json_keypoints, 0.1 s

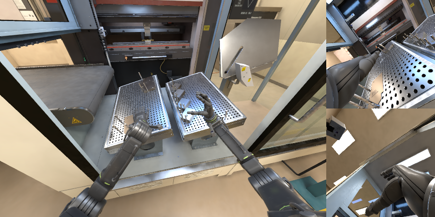R 503 -229 1064, 22 94 27, -8 -25 96, 81, tips 13 -10 103, 18 88 105, 3 90 105, -11 91 103, -24 88 86. L 585 -3 921, 46 -12 -88, -89 -15 -44, 24, tips 47 -87 62, 22 -121 81, 4 -126 89, -15 -122 82, -33 -102 74. Camera 138 -18 1355, 77 -15 -62, -19 -98 0
{"right": {"points": [476.6, -341.3, 1031.9, 506.9, -215.9, 1015.3, 499.0, -241.4, 1112.3], "thumb": [12.7, -10.1, 103.2], "index": [18.1, 87.8, 104.7], "middle": [3.2, 89.9, 105.3], "ring": [-11.0, 90.5, 102.6], "little": [-24.0, 87.7, 85.8]}, "left": {"points": [530.0, 12.3, 1026.7, 565.2, -5.9, 911.3, 604.1, 0.7, 930.5], "thumb": [46.6, -87.1, 62.4], "index": [22.2, -121.1, 81.1], "middle": [3.7, -125.9, 89.4], "ring": [-15.0, -121.6, 82.1], "little": [-33.4, -101.7, 73.6]}}

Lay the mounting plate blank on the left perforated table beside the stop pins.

{"done": true}
